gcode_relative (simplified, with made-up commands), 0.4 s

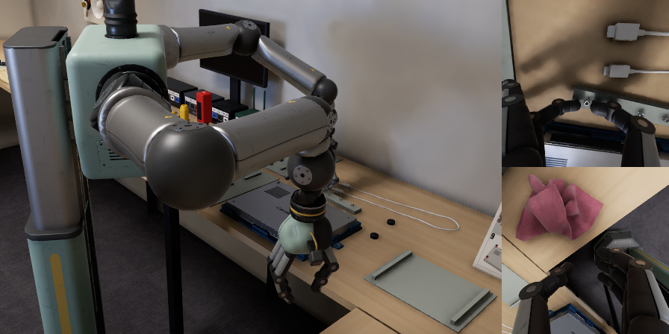R 356 -378 951, 0 -1 -100, -100 0 0, 36, tips 0 -28 145, 23 26 146, 0 26 147, -23 26 147. L 593 273 799, 1 0 -100, 64 -77 0, 12, tips 0 16 129, 23 -98 133, 0 -14 131, -23 -103 129. Base. Camera 123 -1101 1532, 17 89 -42, 98 -17 2

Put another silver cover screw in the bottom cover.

T1 G91 G1 X0.0 Y0.0 Z0.0 A0.0 B0.0 C0.0 S35.0
T2 G91 G1 X-0.4 Y-0.5 Z0.2 A0.0 B0.0 C0.0 S0.0
T2 M100 (thumb) 0.0 -2.3 0.0
T2 M100 (middle) 0.0 5.1 0.0
